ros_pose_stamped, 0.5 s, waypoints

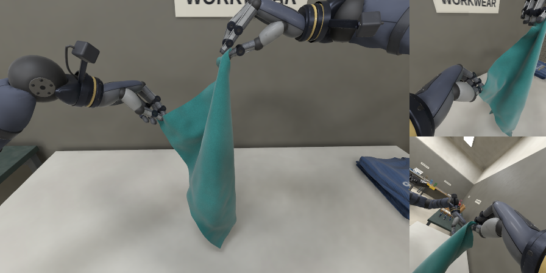R 541 -48 1375, 1 75 -66, 2 66 75, 0, tips 19 43 125, 21 55 127, 4 47 126, -12 47 121, -28 49 109. L 551 109 1226, 2 -63 -77, -95 22 -21, 0, tips 17 -49 121, 24 -57 126, 5 -51 123, -13 -50 122, -28 -51 109. Base. Head 0 33. Camera 139 0 1439, 84 0 -54, 0 -100 0
right_pose: {position: {x: 0.5406, y: -0.0478, z: 1.3754}, orientation: {x: -0.011, y: -0.911, z: -0.412, w: 0.000}}
right_gripper: {position: 0.0000}
right_thumb: {thumb_x: 0.0185, thumb_y: 0.0427, thumb_z: 0.1245}
right_index: {index_x: 0.0208, index_y: 0.0549, index_z: 0.1269}
right_middle: {middle_x: 0.0043, middle_y: 0.0472, middle_z: 0.1257}
right_ring: {ring_x: -0.0124, ring_y: 0.0468, ring_z: 0.1214}
right_little: {little_x: -0.0275, little_y: 0.0492, little_z: 0.1090}
left_pose: {position: {x: 0.5505, y: 0.1093, z: 1.2262}, orientation: {x: 0.559, y: -0.758, z: 0.277, w: 0.189}}
left_gripper: {position: 0.0000}
left_thumb: {thumb_x: 0.0173, thumb_y: -0.0491, thumb_z: 0.1213}
left_index: {index_x: 0.0236, index_y: -0.0570, index_z: 0.1259}
left_middle: {middle_x: 0.0046, middle_y: -0.0511, middle_z: 0.1234}
left_ring: {ring_x: -0.0128, ring_y: -0.0496, ring_z: 0.1220}
left_little: {little_x: -0.0278, little_y: -0.0512, little_z: 0.1091}
base: {forward: 0.0000, left: 0.0000, turn_left: 0.000}
head: {pan: 0.000, tilt: 0.576}

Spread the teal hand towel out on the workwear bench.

right_pose: {position: {x: 0.5534, y: -0.0675, z: 1.3694}, orientation: {x: -0.102, y: -0.910, z: -0.400, w: -0.043}}
right_thumb: {thumb_x: 0.0203, thumb_y: 0.0805, thumb_z: 0.1018}
right_index: {index_x: 0.0184, index_y: 0.0290, index_z: 0.1152}
right_middle: {middle_x: 0.0052, middle_y: 0.0358, middle_z: 0.1189}
right_ring: {ring_x: -0.0123, ring_y: 0.0470, ring_z: 0.1211}
right_little: {little_x: -0.0277, little_y: 0.0499, little_z: 0.1090}
left_pose: {position: {x: 0.5584, y: 0.1197, z: 1.2574}, orientation: {x: 0.602, y: -0.745, z: 0.281, w: 0.061}}
left_thumb: {thumb_x: 0.0203, thumb_y: -0.0759, thumb_z: 0.1051}
left_index: {index_x: 0.0194, index_y: -0.0359, index_z: 0.1161}
left_middle: {middle_x: 0.0044, middle_y: -0.0452, middle_z: 0.1201}
left_ring: {ring_x: -0.0128, ring_y: -0.0495, ring_z: 0.1220}
